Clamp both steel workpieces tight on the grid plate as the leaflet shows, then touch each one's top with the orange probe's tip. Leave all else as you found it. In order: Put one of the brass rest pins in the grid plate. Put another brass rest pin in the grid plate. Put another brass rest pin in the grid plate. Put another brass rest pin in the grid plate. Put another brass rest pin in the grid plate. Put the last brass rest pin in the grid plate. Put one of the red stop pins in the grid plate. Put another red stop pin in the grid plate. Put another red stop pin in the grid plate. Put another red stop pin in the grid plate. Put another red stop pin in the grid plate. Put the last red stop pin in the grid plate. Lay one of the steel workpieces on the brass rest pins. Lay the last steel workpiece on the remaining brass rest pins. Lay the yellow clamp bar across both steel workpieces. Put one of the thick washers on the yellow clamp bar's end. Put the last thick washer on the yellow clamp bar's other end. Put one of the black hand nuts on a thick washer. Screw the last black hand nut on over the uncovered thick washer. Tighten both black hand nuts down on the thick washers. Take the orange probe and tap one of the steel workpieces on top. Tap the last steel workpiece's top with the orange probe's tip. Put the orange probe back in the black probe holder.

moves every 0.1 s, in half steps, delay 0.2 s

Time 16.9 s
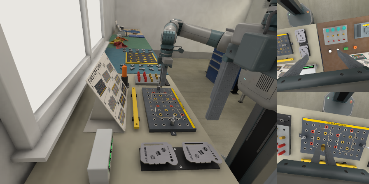C529 R546594441500600500507500400016e568518519 L547543289500600500507500400128e620502256

R492508370
R491526376
R493552396
R497576430e474546424
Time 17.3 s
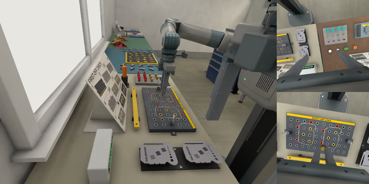C529 R544595417501600501507500400016e558519497 L547543289500600500507500400128e621502256

R498580464e486544459
R501568488e492540481
R500544500
R502520502
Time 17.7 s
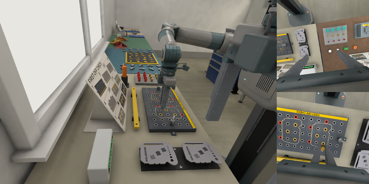C529 R543607404500600500507500400016e554526487 L547544289500600500507500400128e620502256

hold
hold
hold
hold
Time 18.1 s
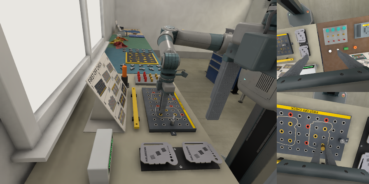C529 R543612404500600500507500400016e554528487 L547543289500600500507500400128e621502256

hold
hold
R503498506
hold
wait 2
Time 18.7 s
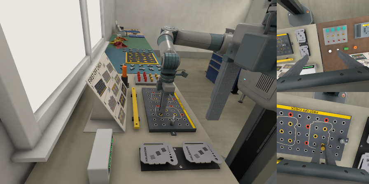C529 R543612405500600500507500400016e554528488 L547543289500600500507500400128e620502256

R500498502
hold
hold
R500500502
R500504502
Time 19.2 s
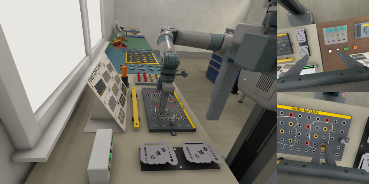C529 R543612405500600500507500400016e554528488 L547543289500600500507500400128e620502256

R500508502
R500510502
R500512502
R502516502
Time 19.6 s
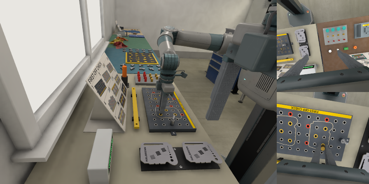C529 R542613405500600500507500400016e554529488 L547543289500600500507500400128e620502256

R502518502
R502516502
R502510502
hold
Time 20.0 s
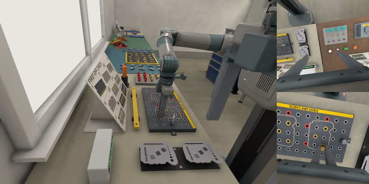C529 R542616405500600500507500400016e554531487 L547543289500600500507500400128e620502256

hold
R502502502500500500518
hold
hold
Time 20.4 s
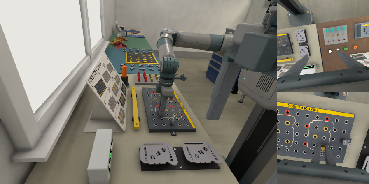C529 R542617405500600500507500400035e554531487 L547543289500600500507500400128e620502256

hold
R502486502
R502468502
R501442508
R502418518
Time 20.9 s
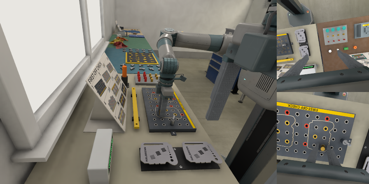C529 R542616405500600500507500400034e554530487 L547543289500600500507500400128e620502256

R501412544
R498428579
R497454609e534472597
R497478625
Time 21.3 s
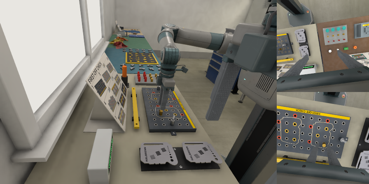C529 R542603409500600500507500400034e557523495 L547543289500600500507500400128e620502256

R498492631
R500498631
R498498631
R498498631e563504602
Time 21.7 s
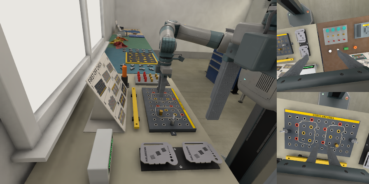C529 R541599431500600499507499400034e565522515 L547543290500600500507500400128e620502256

R498498631
R498498631
R500500633
R500500633
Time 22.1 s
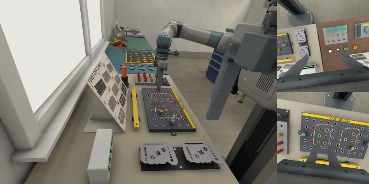C529 R540599454500600499507499400034e577523534 L547543289500600500507500400128e621502256

R498498633e574508571
R498498631
R497498629
R497500629
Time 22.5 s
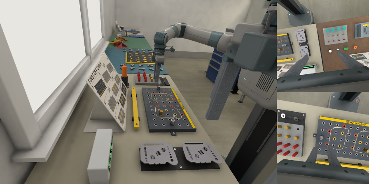C529 R540599477500600499507499400034e591525548 L547543290500600500507500400128e620502256

R497514625
R498536619
R500558593e541522526
R500574556
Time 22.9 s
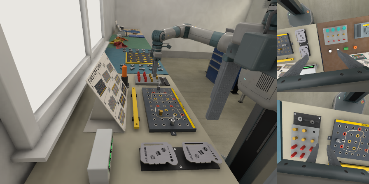C529 R539600500500600499507499400034e604529557 L547543290500600500507500400128e620502256

R501574524
R503564506
R502542502
hold
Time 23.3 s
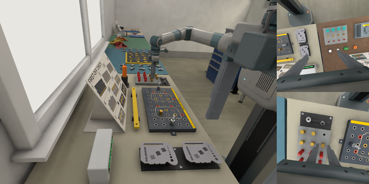C529 R538613510500600499507499400034e607533559 L547543290500600500507500400128e620502256

R502504500
hold
hold
hold
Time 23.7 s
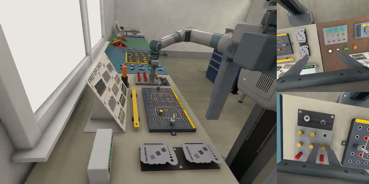C529 R538617510500600500507500400034e607534559 L547543290500600500507500400128e620502256

hold
hold
R502498498
R502498496
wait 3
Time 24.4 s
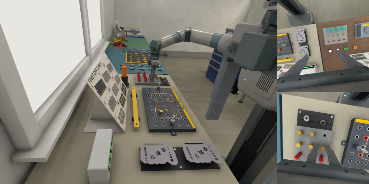C529 R538617510500600500507500400034e606534559 L547543290500600500507500400128e620502256

R502498500500498500465
hold
hold
hold
R502496500
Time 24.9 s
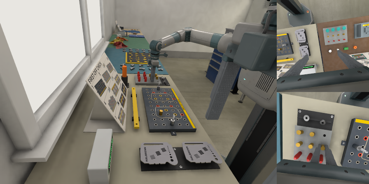C529 R538617509500600500508500400017e606534559 L547543290500600500507500400128e620502256

R502480500
R502458500
R502428498
R505410491
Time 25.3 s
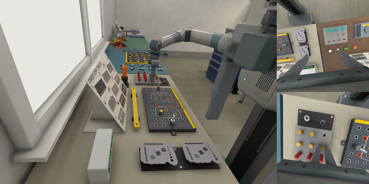C529 R538614509500600500508500400016e607533559 L546543290500600500507500400128e620502256

R510400465e487466491
R517406436e472460481
R524434403e455466471
R528464382e441472460
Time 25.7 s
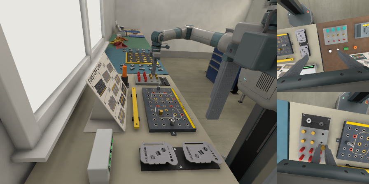C529 R540598504500600500508500400016e606527558 L547543290500600500507500400128e620502256

R531486372
R530494368
R532496368
R532498368
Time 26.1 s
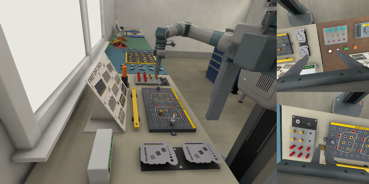C529 R544594483500600501508501400016e595523551 L546543289500600500507500400128e620502256

R532500368e419480422
R532500368
R532498368
R533498370
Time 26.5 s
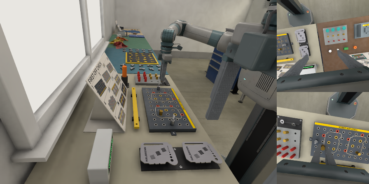C529 R550594459500600501508501400016e581520538 L547543290500600500507500400128e620502256

R533498370
R533498370e429488383
R531498370e435486376
R531502370e443486375
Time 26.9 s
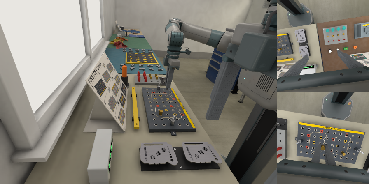C529 R555594436500600501508501400016e568518519 L547543289500600500507500400128e620502256

R531518374
R528538386
R521564417
R515580448
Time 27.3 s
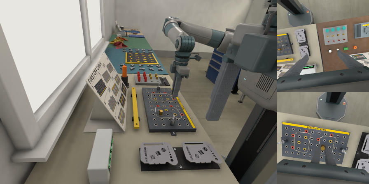C529 R561597413500600501508501400016e558517496 L547544289500600500507500400128e620502256

R508576477
R503558494
R502532502
hold
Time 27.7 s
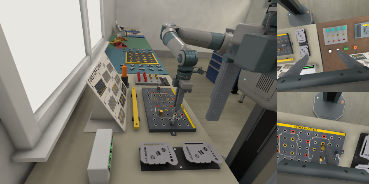C529 R562610406501600500508500400016e555526489 L546543289500600500507500400128e620502256

hold
hold
R502498502
hold
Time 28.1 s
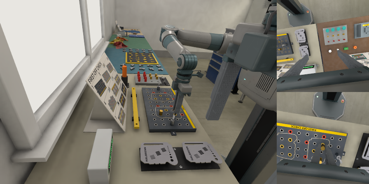C529 R562612406500600500508500400016e555527489 L547543289500600500507500400128e620502256

hold
hold
R502498504
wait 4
R502500502
R502504502
R502508502
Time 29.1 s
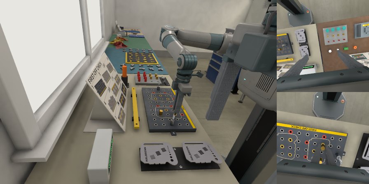C529 R562612406500600500508500400016e555527489 L547543289500600500507500400128e620502256

R502512502
R502514502
R502516502
R502514502
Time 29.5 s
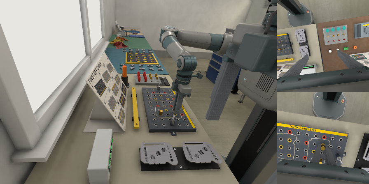C529 R562614406500600500508500400016e554529489 L547543289500600500507500400128e620502256

R502514504
hold
hold
hold
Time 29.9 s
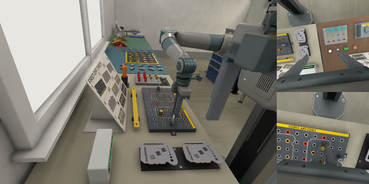C529 R562617406500600500508500400016e554531489 L547543289500600500507500400128e620502256

R500502502500500500518
hold
hold
R502498502
R502488502
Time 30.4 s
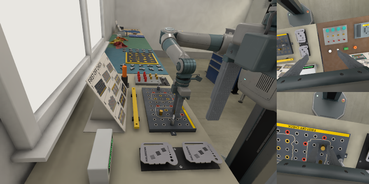C529 R562617406500600500508500400034e554531489 L547543289500600500507500400128e620502256

R502470502e502472496
R501444508e505458508
R502416518
R499412544
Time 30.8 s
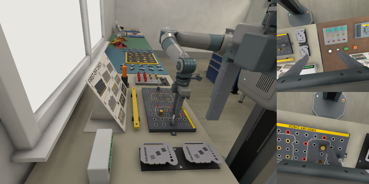C529 R562614406500600500508500400034e555527489 L547543289500600500507500400128e620502256

R494428579
R489456610
R489478626
R490492632e557502619
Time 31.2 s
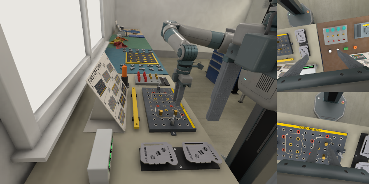C529 R561601415500600500508500400034e559520502 L547543289500600500507500400128e620502256

R490498632502502500500e565500620
R490498630
R490498630
R490498632
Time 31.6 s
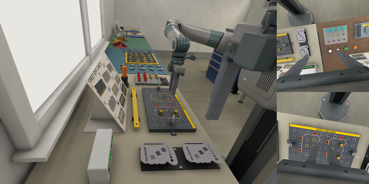C529 R559599438500600499508499400034e571520525 L547543289500600500507500400128e620502256

R490500634
R490500634e588516589
R488500632e589512581
R488498630e590514575
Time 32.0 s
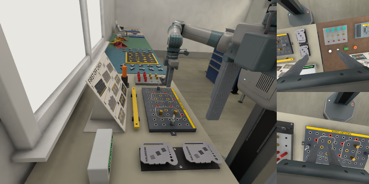C529 R556599461500600500507500400034e587523544 L547543289500600500507500400128e620502256

R490498630e589518567
R490498630e584516555
R490498630e584516552
R490500630e579514544
